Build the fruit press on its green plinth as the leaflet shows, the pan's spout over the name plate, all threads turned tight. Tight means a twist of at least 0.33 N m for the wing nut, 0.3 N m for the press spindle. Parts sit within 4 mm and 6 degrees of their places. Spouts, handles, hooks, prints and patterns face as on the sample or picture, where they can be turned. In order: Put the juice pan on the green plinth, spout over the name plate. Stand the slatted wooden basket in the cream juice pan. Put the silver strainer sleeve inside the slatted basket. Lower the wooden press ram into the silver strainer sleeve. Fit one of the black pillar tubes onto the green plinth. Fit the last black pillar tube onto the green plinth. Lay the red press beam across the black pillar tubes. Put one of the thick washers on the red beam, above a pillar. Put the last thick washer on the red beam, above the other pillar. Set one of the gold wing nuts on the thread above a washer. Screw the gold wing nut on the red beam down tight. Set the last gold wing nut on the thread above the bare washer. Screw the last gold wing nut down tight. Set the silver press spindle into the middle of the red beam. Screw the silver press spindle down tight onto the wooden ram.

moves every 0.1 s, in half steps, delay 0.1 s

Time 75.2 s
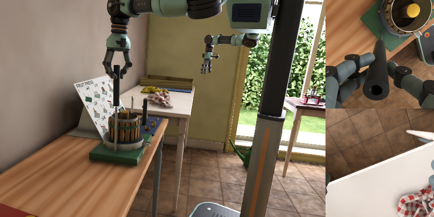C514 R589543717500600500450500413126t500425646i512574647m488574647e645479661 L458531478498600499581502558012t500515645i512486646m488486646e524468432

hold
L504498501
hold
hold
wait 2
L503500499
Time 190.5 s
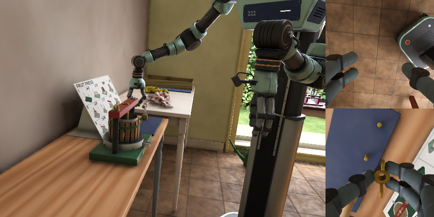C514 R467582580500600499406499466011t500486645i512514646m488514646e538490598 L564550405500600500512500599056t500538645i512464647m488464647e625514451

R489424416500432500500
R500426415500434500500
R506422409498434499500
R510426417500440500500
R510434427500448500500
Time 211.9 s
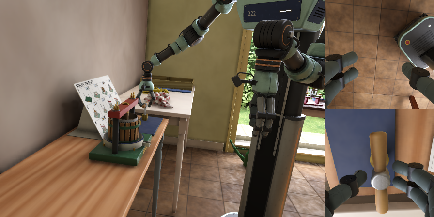C514 R479592615500600500401500517033t500475646i512524647m488524647e542484607 L564550405500600500512500599056t500538645i512464647m488464647e625514451

hold
hold
hold
hold
hold
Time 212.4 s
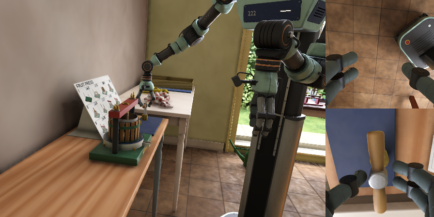C514 R479591615500600500401500517033t500475646i512524647m488524647e542484607 L564550405500600500512500599056t500538645i512464647m488464647e625514451

hold
hold
hold
hold
hold
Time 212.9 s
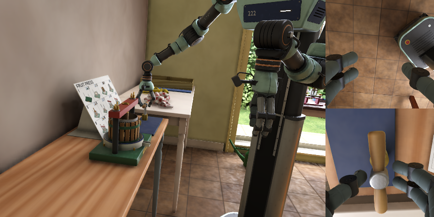C514 R479592615500600500401500517033t500475646i512524647m488524647e542484607 L564550405500600500512500599056t500538645i512464647m488464647e625514451

hold
hold
hold
hold
Rt500505500i500495500m500495500
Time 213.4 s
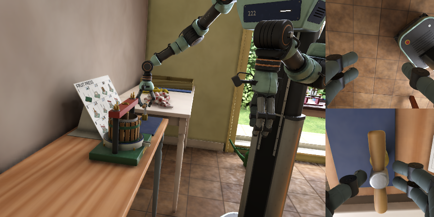C514 R479592615500600500401500517033t500475646i512524647m488524647e542484607 L564550405500600500512500599056t500538645i512464647m488464647e625514451

hold
R504498501t500505500i500495500m500495500
Rt500505500i500495500m500495500
Rt500505500i500495500m500495500
R503496499t500505500i500495500m500495500
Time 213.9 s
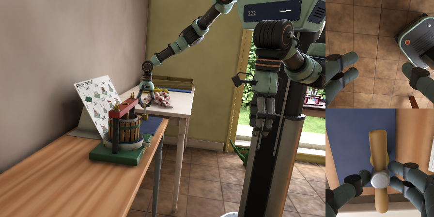C514 R480592615500600500401500517020t500481646i512518647m488518647e542484607 L564550405500600500512500599056t500538645i512464647m488464647e625514451

Rt500501500i500495500m500495500
Rt500502499i500499499m500499499
Rt500510496i500493497m500494497
Rt500518492i500488495m500489495
Rt500523489i500483493m500484493
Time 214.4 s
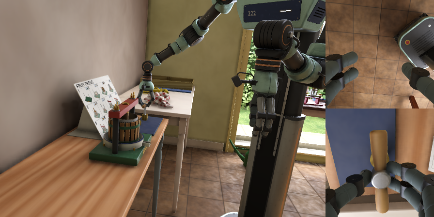C514 R480592615500600500401500517015t500483645i512516647m488515646e542484607 L564550405500600500512500599056t500538645i512464647m488464647e625514451

Rt500521490
R503494499
R503482499t500519491
R502464501
R502446501
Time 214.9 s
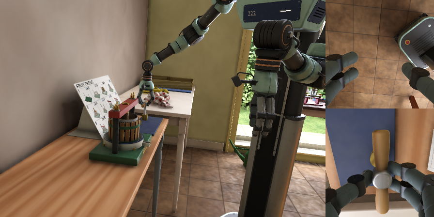C514 R479590615500600500401499517013t500485645i512516646m488515646e542483608 L564550405500600500512500599056t500538645i512464647m488464647e625514451

R501438498
R492440487
R481450475
R463458460
R451462447
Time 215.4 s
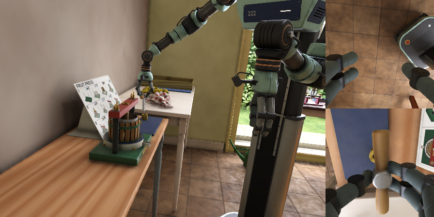C514 R476576612500600500401500517013t500485645i512516646m488515646e540469616 L564550405500600500512500599056t500538645i512464647m488464647e625514451

R439458430
R438456422
R441456414
R445456409499500502500
R452454405
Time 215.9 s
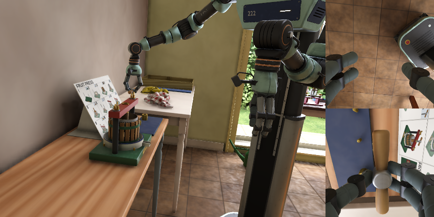C514 R460566592500600500401500517013t500485645i512516646m488515646e533476608 L564550405500600500512500599056t500538645i512464647m488464647e625514451

R459456403
R467456400
R474456398
R483454397
R492454394499500502500
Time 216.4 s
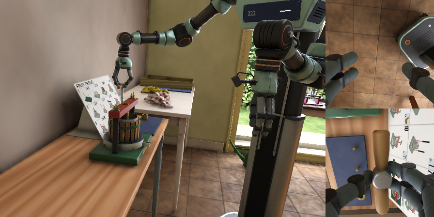C514 R449555566499600500401499517013t500485645i512516646m488515646e526486592 L564550405500600500512500599056t500538645i512464647m488464647e625514451

R500454394
R509454395
R519456396
R526456395499498502500
R531456398
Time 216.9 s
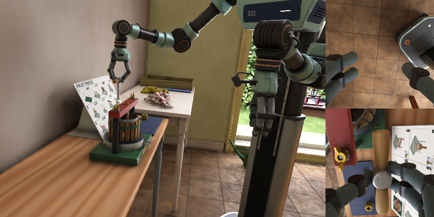C514 R450544537498600500401499517013t500485645i512516646m488515646e522493575 L564550405500600500512500599056t500538645i512464647m488464647e625514451

R536458400
R540466410
R540474421
R534486438
R529496453500500500500
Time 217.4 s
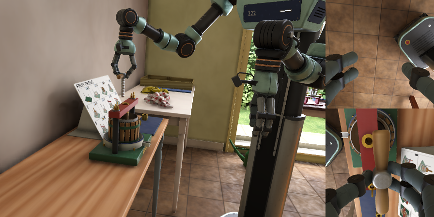C514 R459535513498600500401498516013t500485645i512516646m488515646e525500556 L564550405500600500512500599056t500538645i512464647m488464647e625514451

R522508467
R513516481
R507512492
R504502499
hold
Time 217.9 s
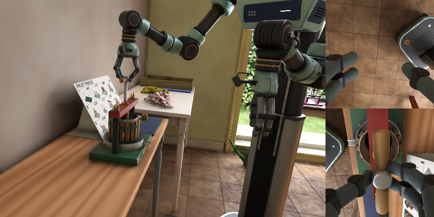C514 R463538506498600500401498516013t500485645i512516646m488515646e528502549 L564550405500600500512500599056t500538645i512464647m488464647e625514451

Ri500482492m500485494
hold
hold
R503498499
R503500499
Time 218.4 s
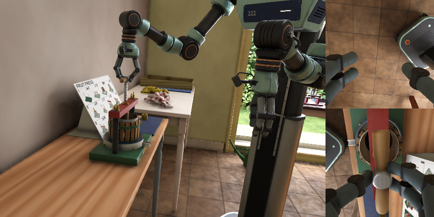C514 R463538507498600500401498516013t500485645i512515646m488515646e528502549 L564550405500600500512500599056t500538645i512464647m488464647e625514451

R503502499
R504504499
R504506499
R502508501
R502506501
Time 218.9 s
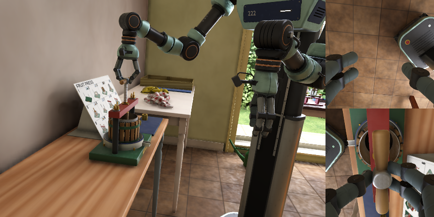C514 R463540506498600500401498516013t500485645i512515646m488515646e529503549 L564550405500600500512500599056t500538645i512464647m488464647e625514451

R502496501500500500500
R503496499500500500500
hold
hold
hold
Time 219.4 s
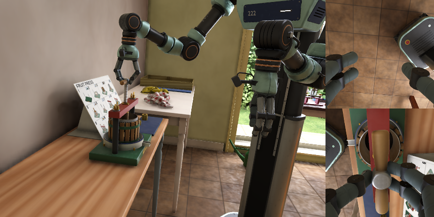C514 R463541507498600500401498516013t500484645i512515646m488514646e529503549 L564550405500600500512500599056t500538645i512464647m488464647e625514451

hold
R501496496499542502500
R501498496499586502500
R501498496500604500500
R501498496500602500500
R501498496499606502500
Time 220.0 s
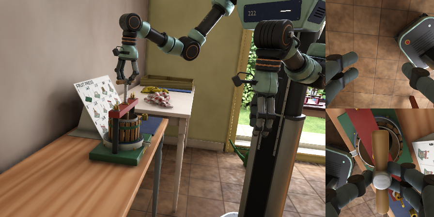C514 R463541506498600501420498560013t500485645i512515646m488514646e529503548 L564550405500600500512500599056t500538645i512464647m488464647e625514451

R501498496499606502500
R499498496498606499500
R499498496498602499500
R501498498499604502500
R501496498499596502500
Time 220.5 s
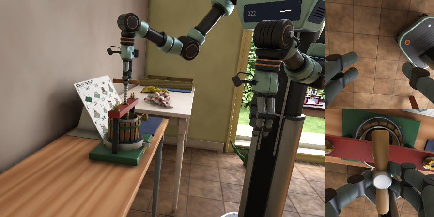C514 R463541506500600502505498600013t500485645i512515646m488515646e528502546 L564550405500600500512500599056t500538645i512464647m488464647e625514451

R501494498500564500500
R501490496
R503490497
R503490497499500502500
hold
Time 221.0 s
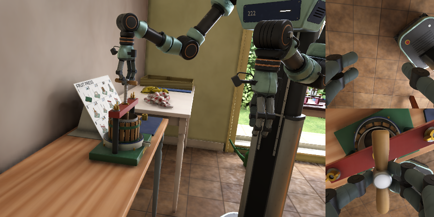C514 R462541506501600502549498587013t500485645i512515646m488515646e527502546 L564550405500600500512500599056t500538645i512464647m488464647e625514451

hold
R504496499500500500500
hold
hold
hold
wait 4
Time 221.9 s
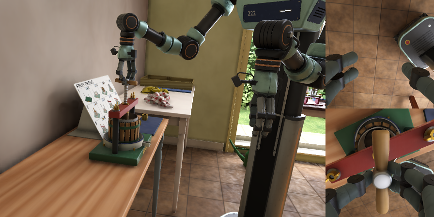C514 R462541506501600502549498587013t500485645i512515646m488515646e528502546 L564550405500600500512500599056t500538645i512464647m488464647e625514451

R503494499t500514494i500488495m500489496
R503492497499498502500t500504499i500496499m500497499
Rt500499500i500501500m500501500
R503496497t500498500i500502500m500502500
Rt500497500i500503500m500503500
R504498499t500495500i500503500m500504500
R504500499t500487500i500513499m500514499
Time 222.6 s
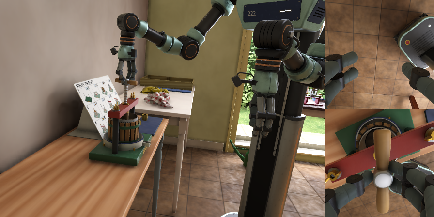C514 R462541506500600502549499587019t500483645i512519647m488518647e528502546 L564550405500600500512500599056t500538645i512464647m488464647e625514451

R504500501498500499500t500479500i500523498m500522499
Rt500474500i500529499m500526500
Rt500472500i500528500m500527500
Rt500478500i500520501m500521501
R503498503m500514500
